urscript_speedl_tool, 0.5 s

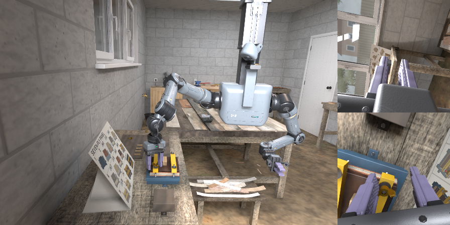R -57 477 877, 0 100 1, -85 0 -53, 52. L 649 578 1018, -13 1 -99, -1 100 1, 20. Base. Camera 597, 1 24 97, 100 -3 0

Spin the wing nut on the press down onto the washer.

speedl(in_tool([-0.015, 0.036, 0.000, 0.00, 0.00, 0.00]), a=5) # right
rq_move(114) # right
speedl(in_tool([0.000, 0.000, 0.000, 0.00, 0.00, 0.00]), a=5) # left
rq_move(201) # left
set_base([0.000, 0.000, 0.000])
